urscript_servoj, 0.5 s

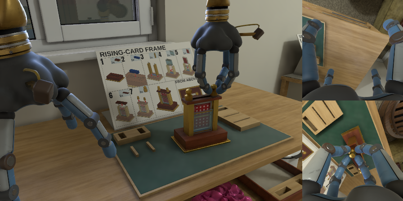R joints 68 46 -93 104 46 -98 -64, 602 -316 928, 0 0 -100, -14 99 0, 23, tips 0 -21 178, 22 0 179, 0 21 179, -22 0 179. L joints 62 36 -98 111 40 -97 13, 547 143 906, 1 -10 -100, -83 56 -7, 195, tips 0 110 179, 110 0 179, 0 -110 179, -110 0 179. Torso joints 521. Base. Camera 154 155 1127, 81 -47 -35, -52 -85 -5
servoj([1.1843, 0.7960, -1.6152, 1.8129, 0.7998, -1.7075, -1.1171]) # right
rq_move(225) # right
set_thumb([0.000, -0.021, 0.178]) # right
set_index([0.022, 0.000, 0.179]) # right
set_middle([0.000, 0.021, 0.179]) # right
set_ring([-0.022, 0.000, 0.179]) # right
servoj([1.0874, 0.6288, -1.7062, 1.9339, 0.6948, -1.7008, 0.2226]) # left
rq_move(0) # left
set_thumb([0.000, 0.110, 0.179]) # left
set_index([0.110, 0.000, 0.179]) # left
set_middle([0.000, -0.110, 0.179]) # left
set_ring([-0.110, 0.000, 0.179]) # left
set_torso([0.521])
set_base([0.000, 0.000, 0.0000])

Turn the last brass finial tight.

servoj([1.1553, 1.0101, -1.7816, 1.8164, 0.9726, -1.5240, -2.0120]) # right
set_base([0.000, 0.000, -0.0001])
